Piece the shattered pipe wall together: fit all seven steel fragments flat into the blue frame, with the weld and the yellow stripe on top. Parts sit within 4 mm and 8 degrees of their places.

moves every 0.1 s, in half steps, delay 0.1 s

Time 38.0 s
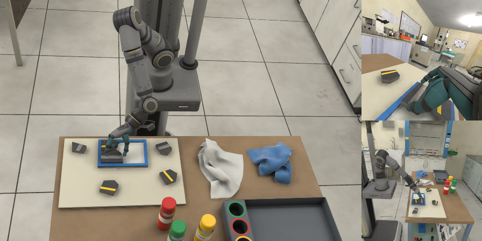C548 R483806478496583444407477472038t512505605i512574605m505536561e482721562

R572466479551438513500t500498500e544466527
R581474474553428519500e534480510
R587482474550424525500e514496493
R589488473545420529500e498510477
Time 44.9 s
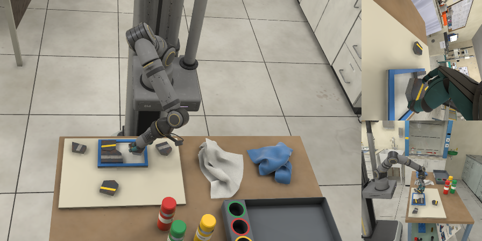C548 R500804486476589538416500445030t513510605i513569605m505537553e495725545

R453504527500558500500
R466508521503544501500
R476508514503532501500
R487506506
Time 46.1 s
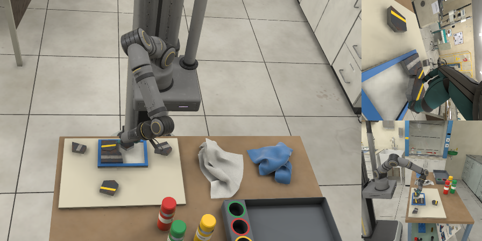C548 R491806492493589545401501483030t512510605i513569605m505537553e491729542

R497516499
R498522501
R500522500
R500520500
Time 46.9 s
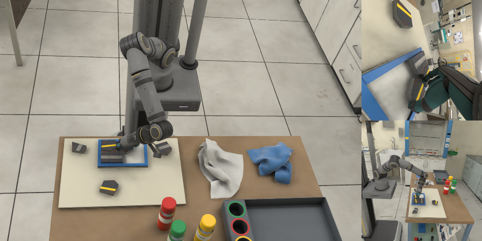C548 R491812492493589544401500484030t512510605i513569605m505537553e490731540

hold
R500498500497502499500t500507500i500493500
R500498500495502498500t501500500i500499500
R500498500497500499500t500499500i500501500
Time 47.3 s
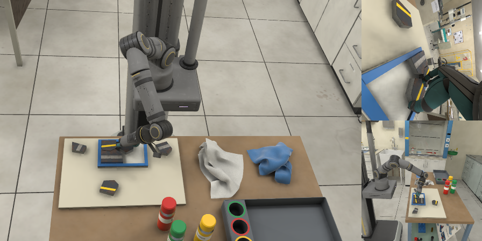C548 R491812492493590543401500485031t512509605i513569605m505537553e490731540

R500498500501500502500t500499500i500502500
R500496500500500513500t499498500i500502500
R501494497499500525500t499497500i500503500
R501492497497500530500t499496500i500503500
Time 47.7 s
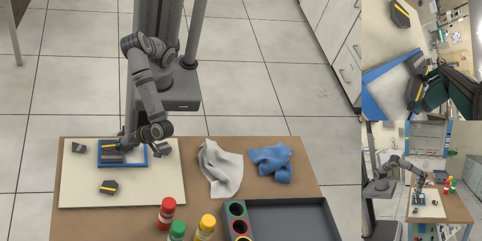C548 R491812492489590542401495485035t513507605i513571605m505537553e491731540

R499494498497500530500
R495496498t500499500m500500502
R490498498500500509500m500499505
R484500499
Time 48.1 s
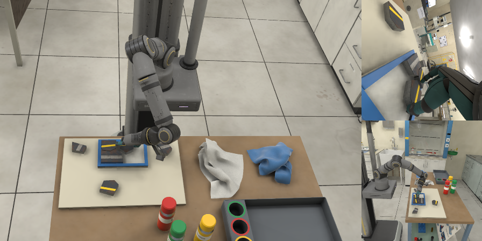C548 R490811492475588541403480485039t512503605i513574605m505537554e495732537

R479500499t501501500
R479500499t501502500
R483500497
R488500499
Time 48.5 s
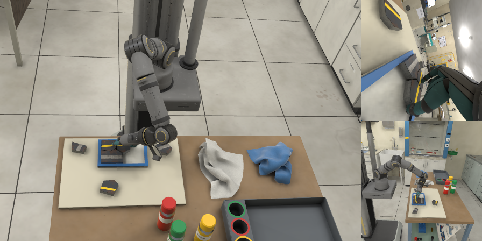C548 R487811491475587541403479485039t512503605i513574605m505536558e494732538

R493498499
R496498500
Rt500503500
Rt500503500
hold
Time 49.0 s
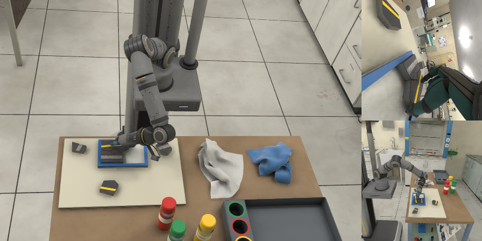C548 R486811491475587541403479485040t513503604i513574605m505536558e494732538

Rt500504500
R498496501t500503500i500501500m500500501
R498482501t500503500m500500503
R498460501t500503500m500500503
R499432498t500504500m500500503
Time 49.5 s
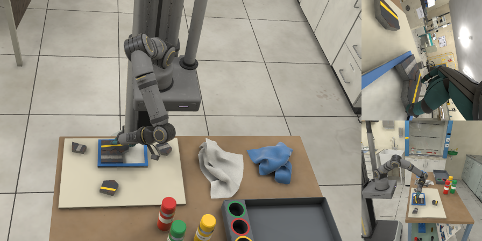C548 R486809491475587541403479485039t513503604i513575605m505536560e494731538

R500412500t500501500
R500404500t500499500e507464537
R500406500t500498500m500500501
R500416500500500500500
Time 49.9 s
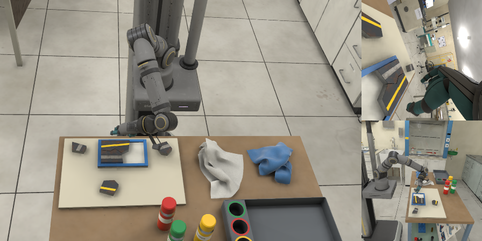C548 R486793491475588541403479485037t513505604i513575605m505536562e496725544

R500428500
R500444500
R497460499
R497478499
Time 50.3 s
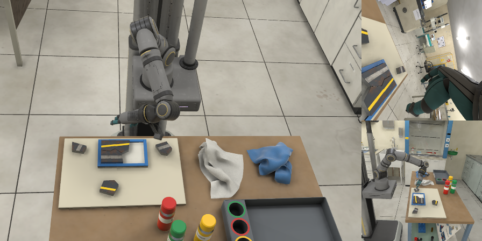C548 R486780491475588541403479485038t513504604i513575605m505536562e498720549

hold
R500498500
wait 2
R497500499
R491496495499496503500
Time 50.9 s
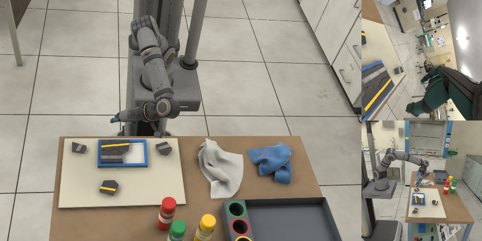C548 R486778491475588541403479485038t513504604i513575605m505536562e498720550

R479490493496490506500
R463482487494482512500
R447474481494474516500
R433464477495466522500
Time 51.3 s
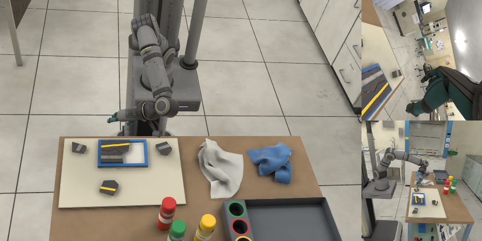C548 R482777490469587538405475480038t513504604i513575605m505536562e498719552

R423454475499458530500
R419442475505448538500e507472552
R419432475514440547500e513472558
R427424478522434556500e521472563
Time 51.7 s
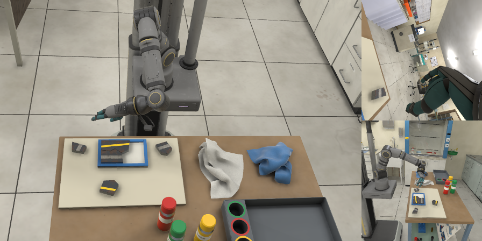C548 R470770486450582528416462461039t513504604i513575605m505536562e499714559

R445420478529430564500e538472564
R475416472528428567500
R520416464520426564500
R567422459509422556500
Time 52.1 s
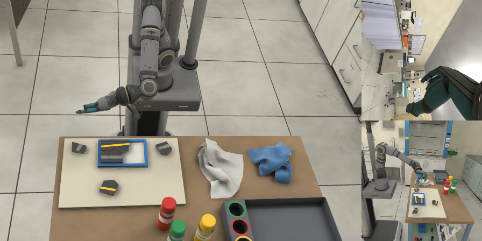C548 R456753480413550506464447423039t513504604i513575605m505536562e505709571

R600442463507422541500
R615484476517424525500e615504554
R608546488536434501500e605512543
R590612494557448470500e566512522
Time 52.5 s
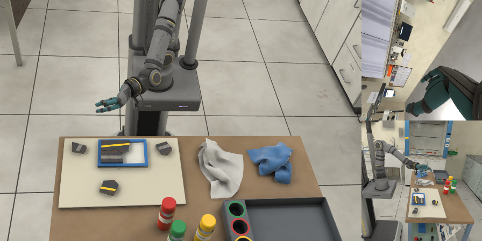C548 R471741472410524463521450416039t513504604i513575605m505536562e523707581

R585652492576460450500e503502496
R606662489589456450500
R635644490594442464500
R654614501588426475500
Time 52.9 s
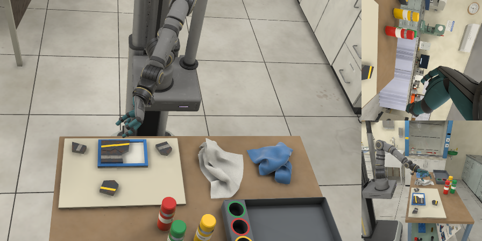C548 R490766470433561457540481410039t513504604i513575605m505536562e528708582

R651580518580418481500e379506443
R636552534569414482500e379518438
R613526545559414485500e386530439
R588504553550416485500e396540441
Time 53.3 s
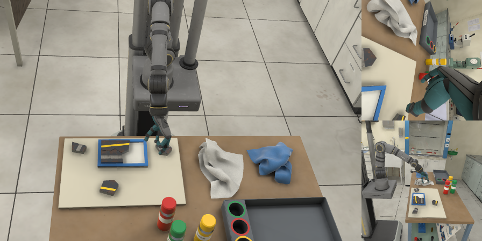C548 R515784473458585470574513434039t513504604i513575605m505536562e508708573

R562490555544420485500e406548443
R540482550537424484500e416552445
R520478546531430485500e426556449
R504476540524438486500e435558453
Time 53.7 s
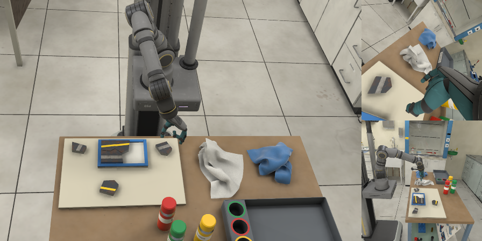C548 R532785485480597484598519492039t513504604i513575605m505536562e490716563

R492476535520444486500e445558460
R484478528518452487500e456554464
R480482523516458488500e464550466
R479486517513466489500e471544472
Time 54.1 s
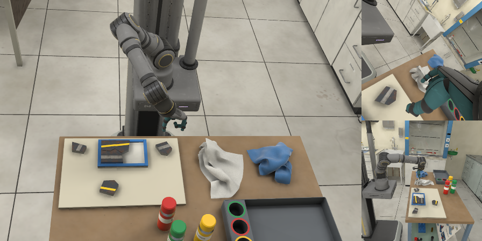C548 R531780492492599493595509530039t513504604i513575605m505536562e479726556

R480490514509472491500e478536477
R483494510508480494500e486528485
R487496506505486496500e492520488
R494498501504492498500e497512493
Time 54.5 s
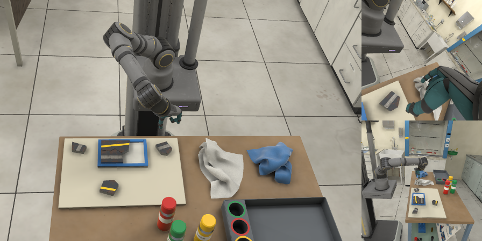C548 R528778495499600499588501548039t513504604i513575605m505536562e475733552

R497498499
hold
hold
R500518500
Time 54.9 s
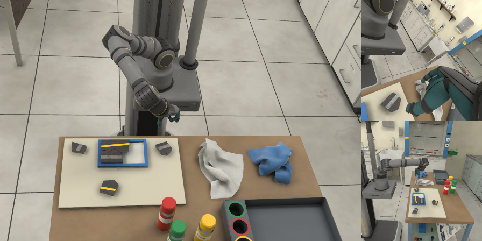C548 R527778495500600500586500551039t513504604i513575605m505536562e474734551

R500540500
R500564500
R500578500
R500578500
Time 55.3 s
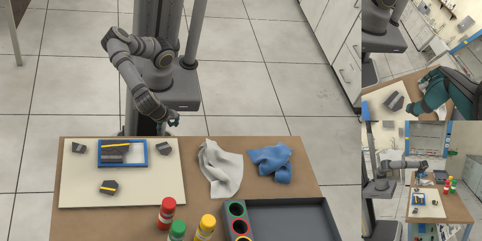C548 R527786496500600500586500551039t513504604i513575605m505536562e473736550

R500568500
R500552500
R500540500
R500522500
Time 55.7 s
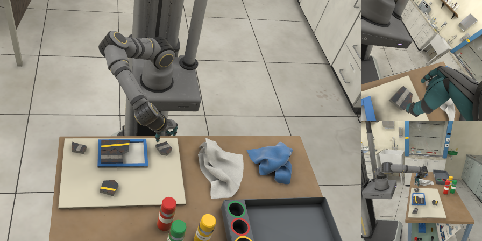C548 R527799496500600500586500551039t513504604i513575605m505536562e471740548

hold
R500500500
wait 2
R500516500
R500534500
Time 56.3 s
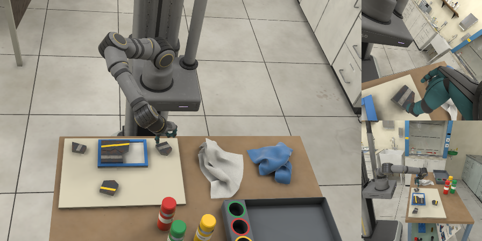C548 R527801496500600500586500551039t513504604i513575605m505536562e471741548

R500546500
R499546498
R499542498
R502536499
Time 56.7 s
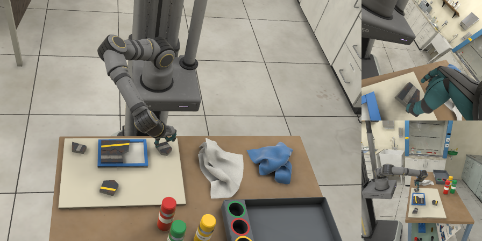C548 R527808496500600500586500551039t513504604i513575605m505536562e471744547

R500528500
R500520500
hold
R500504500
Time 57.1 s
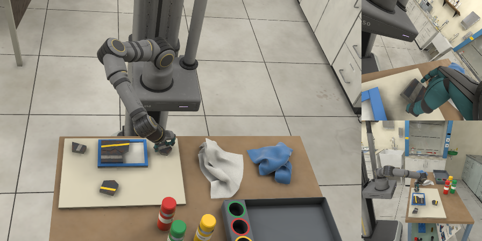C548 R527814496500600500586500551039t513504604i513575605m505536562e470746545

hold
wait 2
Rt500506500i500495500
R500500500
hold
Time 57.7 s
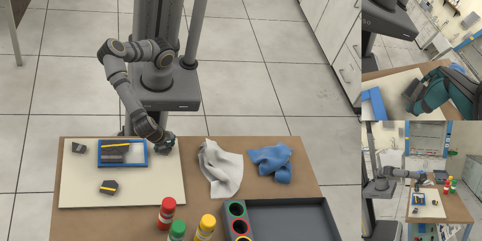C548 R527815496500600500586500551037t513505604i513574605m505536562e470746545

Rt500504500i500495500
Rt500504500i500495500
Rt500499500i500495500
Rt500501500i500498500
Rt500507499i500494499m500500499
Rt501513499i501489499m500500497
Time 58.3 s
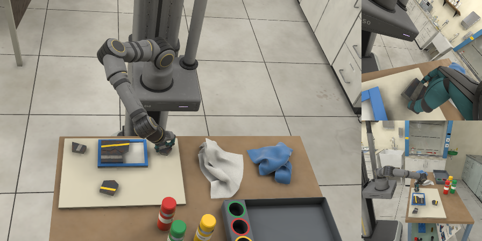C548 R527815496500600500586500551029t513510604i513567605m505536562e470746545

R499500498499502498500t500514498i501487498
R499490498499506498500t500515498i501486498m500500497
R496472497500514500500i501485498m500500497
R489458496500534500500t501514498e486476536
R480458492500564500500m500500497e478464560
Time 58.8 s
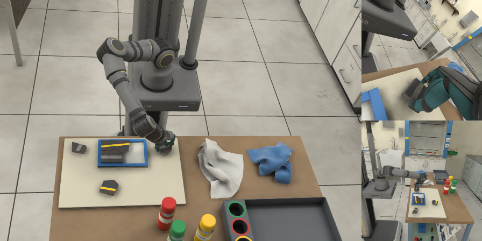C548 R527813495500600500588500548027t513512604i513566605m505536558e470745547

R472466489500588500500
R471474485500602500500
R468482484500606500500t501515498m500500498
R468486484499608498500
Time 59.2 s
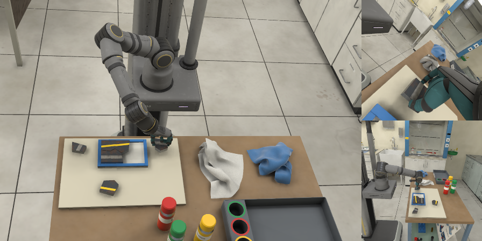C548 R523807493500600500600500499027t513511604i513566606m505536556e467737559

R468488484499608498500
R469490486499608498500m500501499
R471492485500606500500
R468494484500606500500
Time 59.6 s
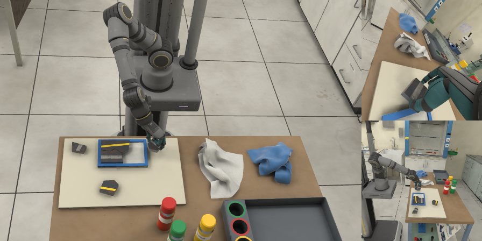C548 R517804491500600500576500435027t513512604i513566606m505537554e474723572

R472496484500594500500
R477498489500574500500
R484498490500556500500
R485498492500548500500
